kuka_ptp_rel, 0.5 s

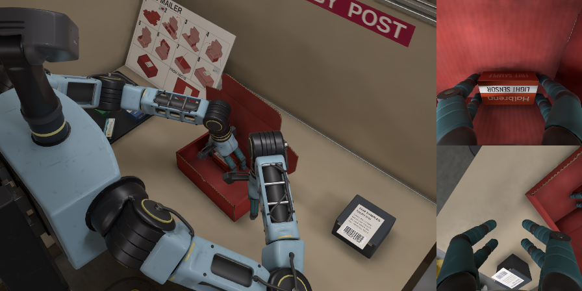R joints 43 52 -47 121 67 -106 6, 403 -210 966, 0 0 -100, 65 76 0, 40, tips 18 -28 131, 19 28 131, -19 28 131, -19 -28 131. L joints 51 13 -71 74 43 -81 -34, 517 36 824, 17 0 -99, 1 100 0, 92, tips 18 54 131, 19 -54 131, -19 -54 132, -19 54 132. Torso joints 753. Base. Camera -88 -618 1919, 43 49 -76, 75 -66 0

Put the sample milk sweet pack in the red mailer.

R: PTP_REL {A1 0.04, A2 -0.06, A3 -0.02, A4 0.04, A5 -0.01, A6 -0.07, A7 0.08}
L: PTP_REL {A1 3.38, A2 6.80, A3 5.84, A4 15.13, A5 5.23, A6 -13.12, A7 5.05}
L: GRIP(83.3)
L: SET_thumb({thumb_x 0.0, thumb_y -4.1, thumb_z 0.5})
L: SET_index({index_x 0.0, index_y 5.2, index_z 0.5})
L: SET_middle({middle_x 0.0, middle_y 4.3, middle_z 0.6})
L: SET_ring({ring_x 0.0, ring_y -4.3, ring_z 0.6})
